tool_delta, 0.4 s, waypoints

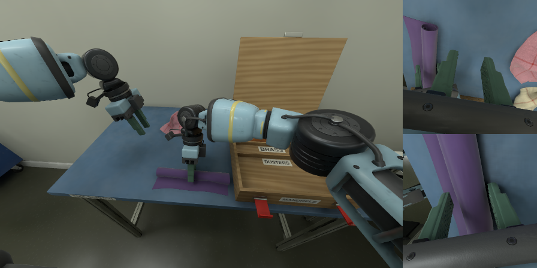R -33 427 264, -3 92 -38, 8 38 92, 45. L -203 299 364, 26 97 -2, 9 0 100, 30. Base. Head 5 42. Camera 451, 0 67 74, 100 0 0

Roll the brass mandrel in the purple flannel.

R500501501499500500455 L500500500 E500500
